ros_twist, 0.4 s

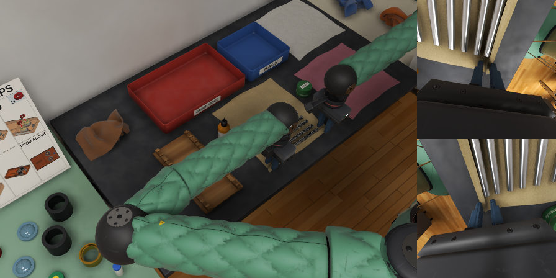R 533 -125 13, 0 0 -100, 100 0 0, 18. L 535 101 13, 0 0 -100, -100 0 0, 16. Base. Camera 106 683 1091, 46 -37 -81, -62 -78 0

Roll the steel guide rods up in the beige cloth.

right_twist: {linear: {x: -0.001, y: 0.000, z: 0.000}, angular: {x: 0.00, y: 0.00, z: 0.00}}
right_gripper: {position: 0.013}
left_twist: {linear: {x: 0.001, y: 0.001, z: 0.000}, angular: {x: 0.00, y: 0.00, z: 0.00}}
left_gripper: {position: 0.010}
cmd_vel: {linear: {x: 0.000, y: 0.000}, angular: {z: 0.000}}
